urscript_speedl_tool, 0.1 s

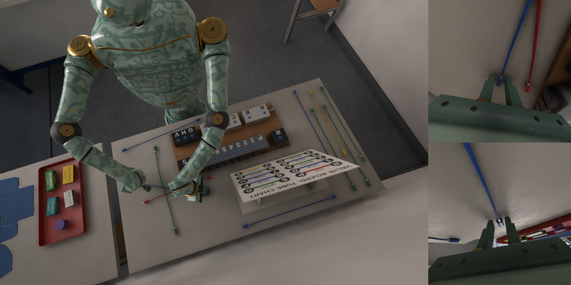R -504 965 148, -58 81 11, -19 0 -98, 24. L -106 966 94, 38 93 -1, 4 -1 100, 24. Base. Camera 1801, -7 94 33, 100 7 0

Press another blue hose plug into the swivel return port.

speedl(in_tool([0.000, 0.000, 0.000, 0.00, 0.00, 0.00]), a=5) # right
rq_move(199) # right
speedl(in_tool([0.000, 0.000, 0.000, 0.00, 0.00, 0.00]), a=5) # left
rq_move(200) # left
set_base([0.000, 0.000, 0.00])
